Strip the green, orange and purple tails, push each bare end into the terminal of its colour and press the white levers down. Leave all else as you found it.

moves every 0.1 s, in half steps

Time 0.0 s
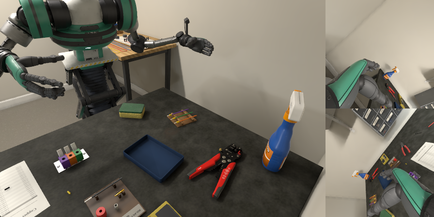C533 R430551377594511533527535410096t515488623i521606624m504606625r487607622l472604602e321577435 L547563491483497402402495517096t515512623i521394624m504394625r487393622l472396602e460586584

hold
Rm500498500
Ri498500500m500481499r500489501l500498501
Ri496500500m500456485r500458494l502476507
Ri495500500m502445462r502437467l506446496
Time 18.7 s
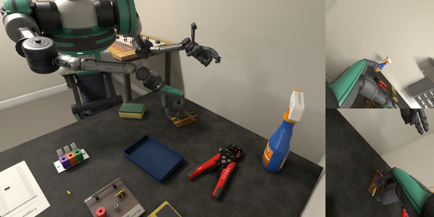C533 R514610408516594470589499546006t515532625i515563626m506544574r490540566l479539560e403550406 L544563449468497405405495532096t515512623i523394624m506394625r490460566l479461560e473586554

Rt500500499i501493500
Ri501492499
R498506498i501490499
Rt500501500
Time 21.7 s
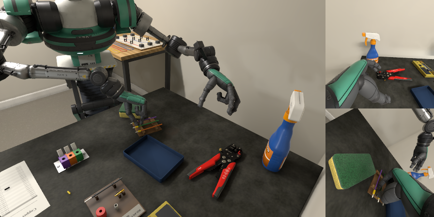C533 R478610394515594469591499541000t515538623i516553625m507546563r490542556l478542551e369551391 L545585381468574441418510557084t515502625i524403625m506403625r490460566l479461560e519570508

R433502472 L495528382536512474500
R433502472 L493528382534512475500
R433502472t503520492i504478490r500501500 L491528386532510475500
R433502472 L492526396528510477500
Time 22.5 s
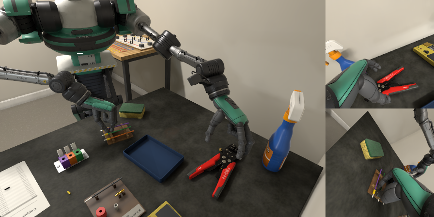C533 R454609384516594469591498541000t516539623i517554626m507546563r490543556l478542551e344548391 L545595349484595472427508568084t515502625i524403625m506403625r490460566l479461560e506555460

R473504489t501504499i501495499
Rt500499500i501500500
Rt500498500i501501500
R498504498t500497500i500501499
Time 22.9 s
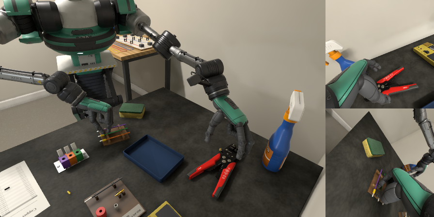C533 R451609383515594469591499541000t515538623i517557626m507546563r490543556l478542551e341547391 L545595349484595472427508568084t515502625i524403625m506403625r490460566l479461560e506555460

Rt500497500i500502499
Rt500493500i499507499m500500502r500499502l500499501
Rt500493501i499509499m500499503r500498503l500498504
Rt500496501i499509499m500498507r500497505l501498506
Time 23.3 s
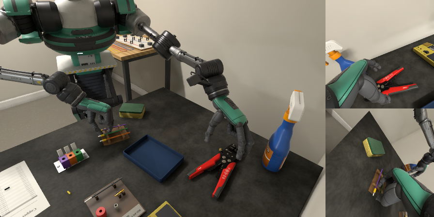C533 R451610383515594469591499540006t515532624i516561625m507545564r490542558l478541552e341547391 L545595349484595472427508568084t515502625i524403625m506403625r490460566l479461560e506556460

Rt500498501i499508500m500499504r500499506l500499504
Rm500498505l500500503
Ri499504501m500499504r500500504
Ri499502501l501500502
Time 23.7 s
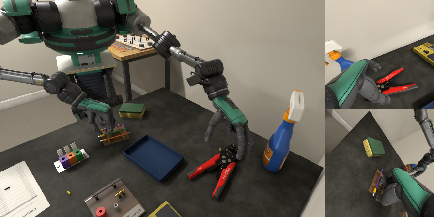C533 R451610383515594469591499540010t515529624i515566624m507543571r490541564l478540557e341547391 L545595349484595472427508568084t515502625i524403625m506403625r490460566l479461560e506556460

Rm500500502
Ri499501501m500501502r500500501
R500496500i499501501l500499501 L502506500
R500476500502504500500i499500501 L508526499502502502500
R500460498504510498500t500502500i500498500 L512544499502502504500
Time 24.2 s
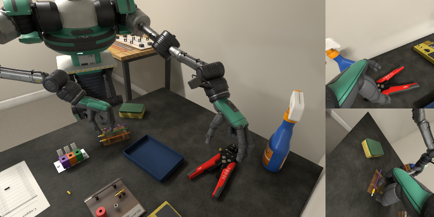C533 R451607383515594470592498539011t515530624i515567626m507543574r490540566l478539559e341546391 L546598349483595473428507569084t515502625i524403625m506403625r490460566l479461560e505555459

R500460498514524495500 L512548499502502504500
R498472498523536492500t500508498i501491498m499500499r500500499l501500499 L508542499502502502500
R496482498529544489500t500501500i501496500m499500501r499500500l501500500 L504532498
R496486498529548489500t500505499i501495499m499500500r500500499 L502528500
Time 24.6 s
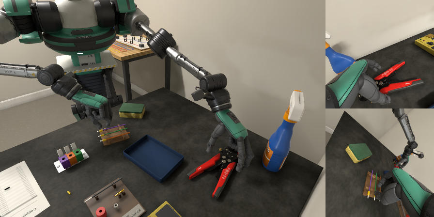C533 R451602383514597479598490518002t515535624i516561625m506543573r490540566l479539559e338546392 L547606349482595474429505570084t515502625i524403625m506403625r490460566l479461560e501552454

R496490500529550489500t501512496i502489496m500500498r500500497l500501498 L502524500
R496490500529550489500t500498500i500501500m500500501r500500501l500500501 L500522502e480478480
R494492501531548487500i499505502m500500501 L500514500e484482483
R496492500531548487500r500500502 Le493490493
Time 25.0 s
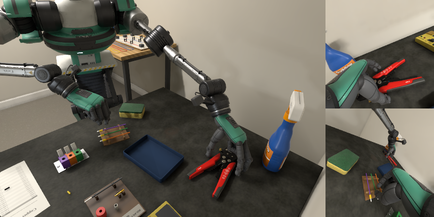C533 R450600383518598497595482476003t515534623i516561625m506543574r490540566l479539560e334549394 L547610349482595474428505570084t515502625i524403625m506403625r490460566l479461560e497549451

R494496501531550489500t500496501
R496492498531550489500
R496494500531550489500e489514509
R494494501529548489500
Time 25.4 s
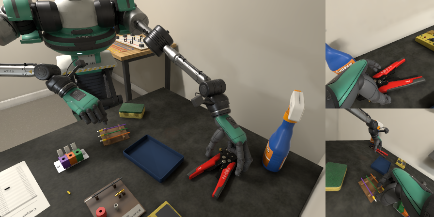C533 R449599384527596510579484441006t515532624i516562626m506543574r490540566l479539560e331553396 L547610349482595475428505570084t516503624i524403625m506403625r490460566l479461560e497549450

R494494501529548489500 Lt499500500
R494494501531550487500
R494494503529548487500
R494494501527544489500 Lt499500500
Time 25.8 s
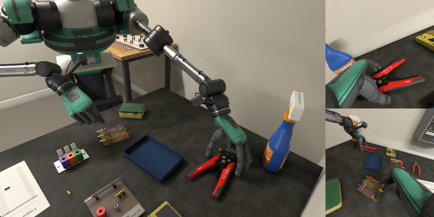C533 R448597384539591518557492418006t515532624i516562626m506543574r490540566l479539560e330557399 L547610349482595474428505570085t516503624i524403625m506403625r490460566l479461560e497549450

R496496500522534494500
R498498500516524496500 Lt498500500
R498500502508512497500
R500500502
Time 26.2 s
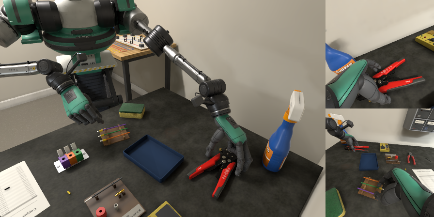C533 R448597384546587520541500409006t515532624i516562626m506543574r490540566l479539560e330559400 L547610349482595474428505570085t515503625i524403625m506403625r490460566l479461560e497549450

hold
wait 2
L500502500t499499499
L500504500t499498500i500503500m500503500
Lt500495500i500505500m500505500
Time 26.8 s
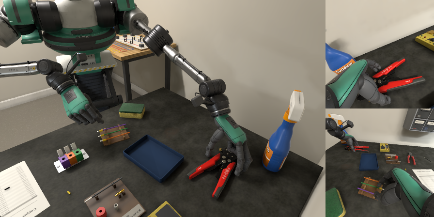C533 R448597384546587520541500409006t515532624i516562626m506543574r490540566l479539560e330559400 L547610349482595475428505570083t515503624i524405625m506405625r490460566l479461560e497548450

L500504500t500493500i500505500
Li500506500m500505500
Lt499493500i500506500m500505500
Lt499492500i500506500m500505500
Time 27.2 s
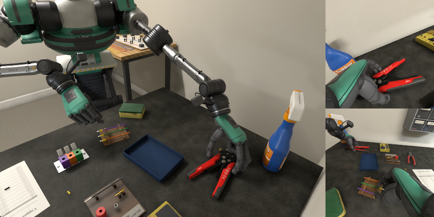C533 R448597384546587520541500409006t515532624i516562626m506543574r490540566l479539560e330559400 L547610349482595475428505570073t516499624i524412625m506410625r490460566l479461560e497548450

Li500505500m500505500
Lt499493500i500501500m500505500
Lt499493500m500505500
Lm500505500
Lt499498500m500505500
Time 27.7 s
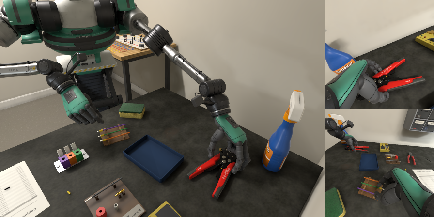C533 R448597384546587520541500409006t515532624i516562626m506543574r490540566l479539560e330559400 L547610349482595474428505570062t516493624i524414625m506416625r490460566l479461560e497548450

Lt500492500i500504500m500503499
Lt501479499i499510500m500508499r500500497l500500498
Lt501467495i499515499m500513497l501500497
Lt501465494i499516499m500515497r500500497
Li499517498m500516496r500500497l501499497
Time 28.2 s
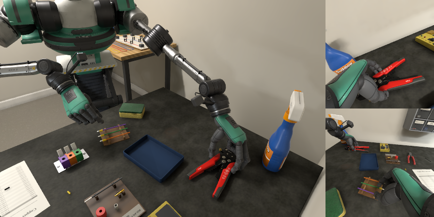C533 R448597384546587520541500409006t515532624i516562626m506543574r490540566l479539560e330559400 L547610349482595475428505570058t516490624i524416625m506417625r490460563l479461557e497548450

Lr500500497
Lt502466493r500500497l500500498
L500504500r500500497l500500498
L500498500
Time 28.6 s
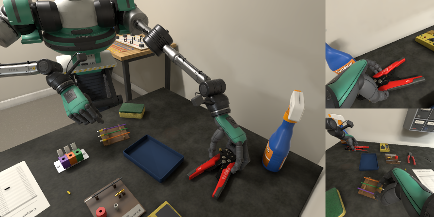C533 R448597384546587520541500409006t515532624i516562626m506543574r490540566l479539560e330559400 L547610349482595475428505570058t516490624i524416625m506417625r491460560l479460554e497548450

L500490498r500499498l500499498
L500482498
L500474498
L500466502r499499498l500499499
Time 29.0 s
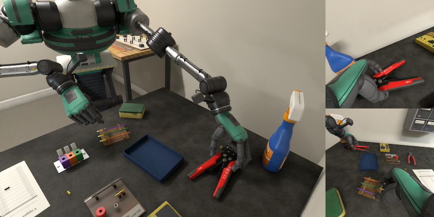C533 R448597384546587520541500409006t515532624i516562626m506543574r490540566l479539560e330559400 L547607349482595475428505570057t515489624i524417625m506417625r491459558l479459552e500551453

L498458502
L500456502
L500462500m500517497r500498499l500500499
L500474500
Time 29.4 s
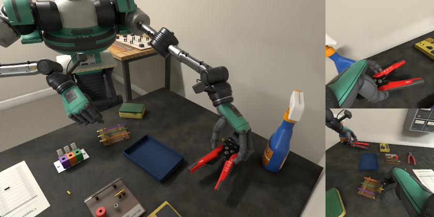C533 R448597384546587520541500409006t515532624i516562626m506543574r490540566l479539560e330559400 L547600349482595474428505570057t515489624i524417625m506417625r490458556l478458551e503552456

hold
hold
hold
L494492521500492500500
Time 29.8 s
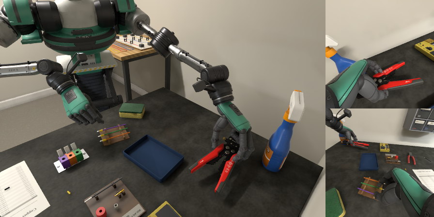C533 R448597384546587520541500409006t515532624i516562626m506543574r490540566l479539560e330559400 L547599349482595474428505569036t516476623i523427624m506423625r490457556l478458551e503552456

L488488541500482500500i498510499m499520494
L485490570502472500500t501482494i499512498m499513497
L478486584500466500500t498516506i501495502m500495504r500501502l501501502
L481488572500472500500t497515507i501499502m501497504r500503510l501502509
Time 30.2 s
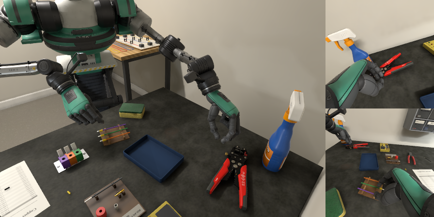C533 R448597384546587520541500409006t515532624i516562626m506543574r490540566l479539560e330559400 L544596363488595471416506554014t516462621i523432625m506434624r490458557l478459552e512562472

L490494537t498511506i501499502m501499503
Lt499499501r500501507l500501506
Lt500496500i500505500m500504500
Lt500495500i500506500m500505500
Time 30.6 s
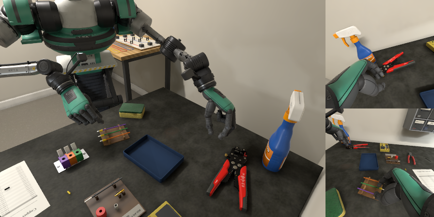C533 R448597384546587520541500409006t515532624i516562626m506543574r490540566l479539560e330559400 L543596365489595471414505551014t515466624i524436626m506437625r490460566l478461560e513564476

Li500506500m500505500
Lt500497500i500506500m500505500
Lt500496500i500506500m500505500
Li500506500m500505500
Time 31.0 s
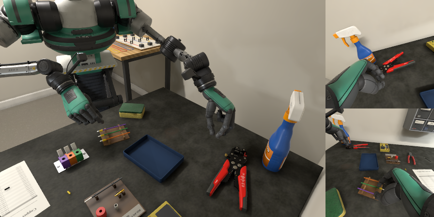C533 R448597384546587520541500409006t515532624i516562626m506543574r490540566l479539560e330559400 L543596365489595471414505551003t515461624i524444626m506443625r490460566l478461560e513564476

Lt500498500m500502500
L503500486500498500500t500509500i500493499m500493500
L509498463t500515500i500484500m500486500
L512498439500496500500t500519500i500483500m500483500
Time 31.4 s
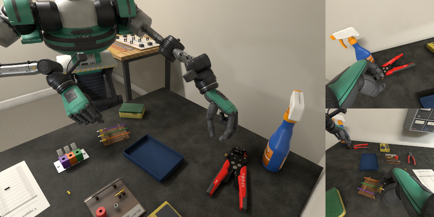C533 R448597384546587520541500409006t515532624i516562626m506543574r490540566l479539560e330559400 L544596360488595471414505551021t515471624i524435626m507435625r490460566l478461560e512563472

L515498424500494500500t500519500i500482500m500483500
L513498428t500518500i500483500m500483500
L511498443500496498500t500518500i500482500m500483500
L507498465t500518500i500482500m500483500
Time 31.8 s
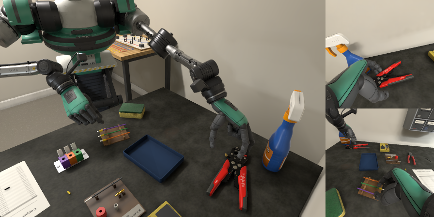C533 R448597384546587520541500409006t515532624i516562626m506543574r490540566l479539560e330559400 L547596348489595471413504548060t515491625i524415626m507415625r490460566l478461560e502553455

hold
L504500498
hold
L500500500
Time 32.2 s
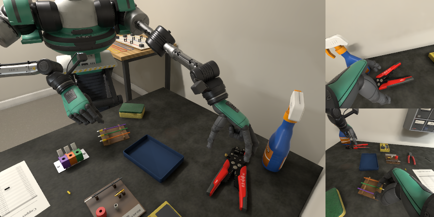C533 R448597384546587520541500409006t515532624i516562626m506543574r490540566l479539560e330559400 L547596346490595471412505548084t515503625i524403626m507404625r490460566l478461560e499549452

hold
hold
R500498500 L500496500
R500496500e500506496 Le511512505
Re499512492 L500496500e517524508
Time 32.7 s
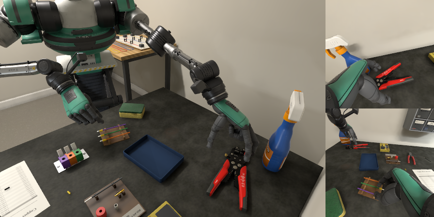C533 R448596384546587520541500409006t515532624i516562626m506543574r490540566l479539560e330559399 L547595346490595470412506548084t515503625i524403626m507404625r490460566l478461560e500550452

Re501522490 Le523538510
Re501524488 Le525542508
Re502530484 L500496500e525546506
R500496500e504532482 Le526548503
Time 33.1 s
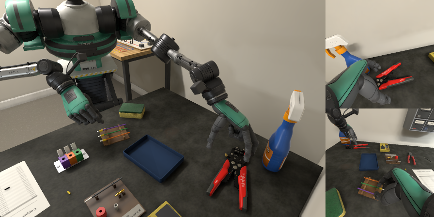C533 R448597384546587520541500409006t515532624i516562626m506543574r490540566l479539560e330565397 L547596346490595471412505548084t515503625i524403626m507404625r490460566l478461560e505559454

Re504534482 Le526548501
Re506536479 Le524546500
Re506534481 L500498500e522542498
R500498500e506530483 Le518536496
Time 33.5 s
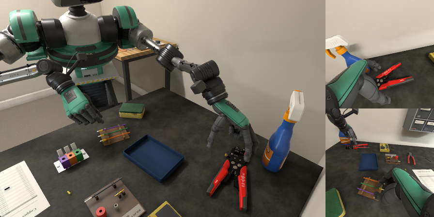C533 R448597384546587520541500409006t515532624i516562626m506543574r490540566l479539560e331572393 L547596346490595471412505548084t515503625i524403626m507404625r490460566l478461560e510568454

Re507524485 L498498500e514530497
R500500502e505518487 Le510522497
R500502502e503512492 L500502500
hold
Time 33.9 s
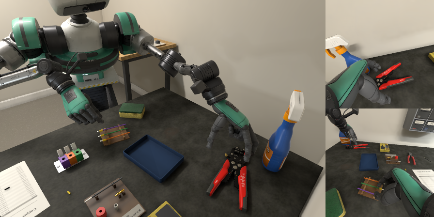C533 R448597384546587520541500409006t515532624i516562626m506543574r490540566l479539560e332576390 L547596346490595471412505548084t515503625i524403626m507404625r490460566l478461560e512573453

R500500500
hold
hold
hold
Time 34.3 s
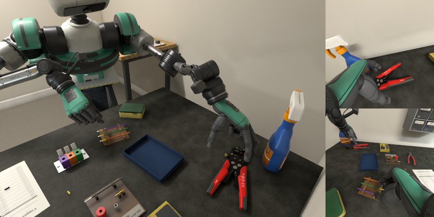C533 R448597384546587520541500409006t515532624i516562626m506543574r490540566l479539560e332576390 L547595346490595471412505548084t515503625i524403626m507404625r490460566l478461560e512573453

L509514489
L518526478500498502500
L521536472
L520536474
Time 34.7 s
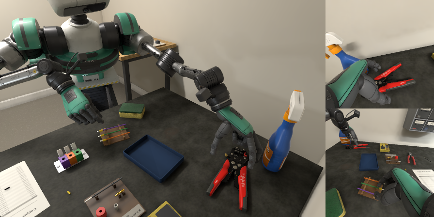C533 R448597384546587520541500409006t515532624i516562626m506543574r490540566l479539560e332576390 L550600342489595471412504547084t515503625i524403626m507404625r490460566l478461560e509571449

L514534483
L507528491
L504528498
L500526500
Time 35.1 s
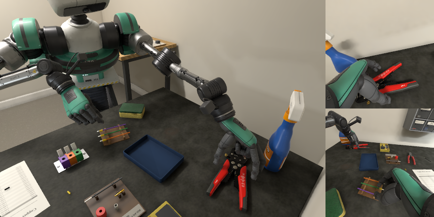C533 R448597384546587520541500409006t515532624i516562626m506543574r490540566l479539560e332576390 L552606340489595471412504547084t515503625i524403626m507404625r490460566l478461560e506569446

L500528500
L500524500
L500514500
L500506502
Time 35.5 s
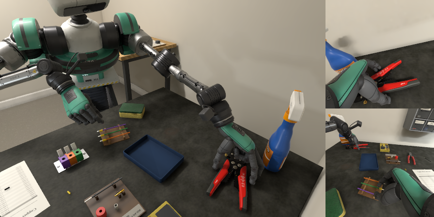C533 R448597384546587520541500409006t515532624i516562626m506543574r490540566l479539560e332576390 L552610340489595471412504547085t515503624i524403626m507404625r490460566l478461560e505570446

Lt500499500
Lt500498500i500502500m500503500
Lt499495500i500504500m500505500
hold
Lt499494500i500504500m500505500
